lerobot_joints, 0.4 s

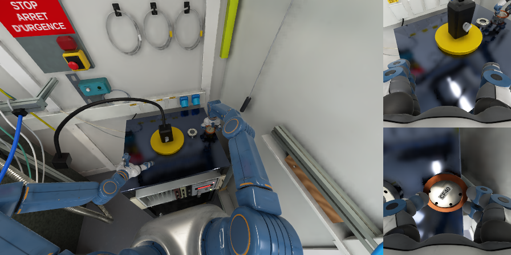R joints 23 82 22 35 131 -60 -77, 650 -323 38, 8 -4 -100, -21 -98 2, 58, tips 0 -41 110, 16 39 113, -15 39 112. L joints 51 53 28 136 -29 -42 40, 458 160 132, 76 -41 -50, -48 -88 0, 115, tips 0 72 116, 15 -71 117, -15 -71 117. Torso joints 335. Camera 56 -20 787, 64 -17 -75, -26 -97 0
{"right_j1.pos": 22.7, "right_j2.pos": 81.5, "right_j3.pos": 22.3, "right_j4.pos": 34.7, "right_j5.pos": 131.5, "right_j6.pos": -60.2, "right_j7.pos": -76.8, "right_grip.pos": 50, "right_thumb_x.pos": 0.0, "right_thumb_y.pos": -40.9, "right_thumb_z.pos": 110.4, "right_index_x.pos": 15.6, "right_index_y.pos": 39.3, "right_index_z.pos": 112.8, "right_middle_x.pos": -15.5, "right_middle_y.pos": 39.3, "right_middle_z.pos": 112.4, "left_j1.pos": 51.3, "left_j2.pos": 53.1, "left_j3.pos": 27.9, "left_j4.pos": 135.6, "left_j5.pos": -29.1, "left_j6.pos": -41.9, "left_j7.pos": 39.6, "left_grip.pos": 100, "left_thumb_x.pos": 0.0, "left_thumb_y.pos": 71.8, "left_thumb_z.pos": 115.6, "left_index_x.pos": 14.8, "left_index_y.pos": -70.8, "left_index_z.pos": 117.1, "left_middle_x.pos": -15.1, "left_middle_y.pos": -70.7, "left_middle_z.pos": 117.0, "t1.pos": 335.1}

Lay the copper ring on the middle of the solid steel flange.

{"right_j1.pos": 22.6, "right_j2.pos": 82.1, "right_j3.pos": 22.3, "right_j4.pos": 34.0, "right_j5.pos": 131.5, "right_j6.pos": -60.3, "right_j7.pos": -77.0, "right_grip.pos": 37, "right_thumb_x.pos": 0.0, "right_thumb_y.pos": -32.7, "right_thumb_z.pos": 108.3, "right_index_x.pos": 14.0, "right_index_y.pos": 33.3, "right_index_z.pos": 111.0, "right_middle_x.pos": -14.7, "right_middle_y.pos": 32.5, "right_middle_z.pos": 110.6, "left_j1.pos": 51.3, "left_j2.pos": 53.1, "left_j3.pos": 27.9, "left_j4.pos": 135.6, "left_j5.pos": -29.1, "left_j6.pos": -41.9, "left_j7.pos": 39.6, "left_grip.pos": 100, "left_thumb_x.pos": 0.0, "left_thumb_y.pos": 71.6, "left_thumb_z.pos": 115.4, "left_index_x.pos": 14.8, "left_index_y.pos": -70.7, "left_index_z.pos": 117.2, "left_middle_x.pos": -15.1, "left_middle_y.pos": -70.6, "left_middle_z.pos": 117.1, "t1.pos": 335.1}
